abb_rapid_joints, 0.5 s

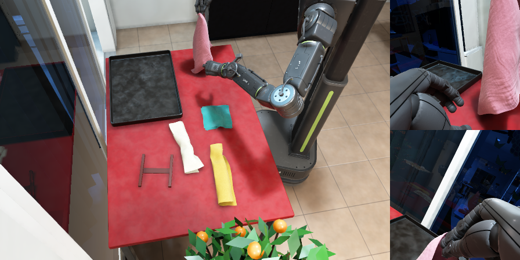R joints 65 36 -65 111 44 -46 49, 549 22 323, 21 48 -86, 78 45 44, 0, tips 13 33 106, 20 38 104, 6 43 107, -9 36 47, -18 35 43. L joints 26 69 -59 122 18 -21 86, 455 171 143, 14 -59 -80, -98 5 -20, 25, tips 13 -21 104, 20 -58 105, 5 -58 105, -9 -34 56, -18 -33 50. Torso joints 760. Base. Camera 293 1263 1161, 13 -58 -81, -97 -23 1
T_ROB_R: MoveAbsJ [64.5,35.9,-64.9,111.5,44.4,-46.3,49.1], vmax, fine, tool0;
T_ROB_R: g_MoveTo 0.0;
T_ROB_R: Set_thumb [12.5,33.3,106.1];
T_ROB_R: Set_index [20.3,37.8,104.1];
T_ROB_R: Set_middle [6.0,42.9,106.7];
T_ROB_R: Set_ring [-8.9,36.2,46.9];
T_ROB_R: Set_little [-18.4,35.0,42.7];
T_ROB_L: MoveAbsJ [25.8,69.1,-58.8,121.6,18.3,-21.3,85.5], vmax, fine, tool0;
T_ROB_L: g_MoveTo 24.7;
T_ROB_L: Set_thumb [12.9,-20.6,104.4];
T_ROB_L: Set_index [20.1,-57.6,105.4];
T_ROB_L: Set_middle [5.4,-58.2,105.4];
T_ROB_L: Set_ring [-8.5,-34.0,55.8];
T_ROB_L: Set_little [-17.8,-33.3,49.8];
Set_torso [760.1];
Set_base [0.0,0.0,0.0];

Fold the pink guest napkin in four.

T_ROB_R: MoveAbsJ [65.8,36.6,-59.9,117.4,43.9,-46.9,52.6], vmax, fine, tool0;
T_ROB_R: Set_thumb [13.9,51.4,100.3];
T_ROB_R: Set_index [18.3,33.7,102.5];
T_ROB_R: Set_middle [5.0,34.6,102.5];
T_ROB_R: Set_ring [-9.1,36.4,46.6];
T_ROB_R: Set_little [-18.0,35.0,42.7];
T_ROB_L: g_MoveTo 25.2;
T_ROB_L: Set_thumb [12.8,-20.7,104.8];
T_ROB_L: Set_index [20.1,-58.4,105.1];
T_ROB_L: Set_middle [5.2,-58.2,105.3];
T_ROB_L: Set_little [-18.3,-33.3,49.4];
Set_base [-0.1,0.2,0.0];
